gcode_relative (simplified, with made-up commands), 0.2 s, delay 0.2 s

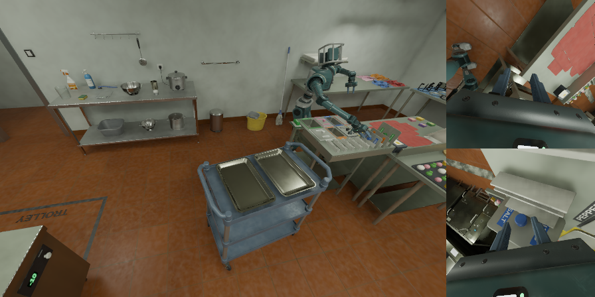R 654 -476 991, 79 19 -58, -58 49 -64, 44. L 367 296 1074, 36 -7 -93, 91 -18 37, 42. Base. Camera 424 -2271 1882, -46 61 -64, 78 62 3

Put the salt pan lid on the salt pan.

T1 G91 G1 X4.3 Y0.9 Z-3.2
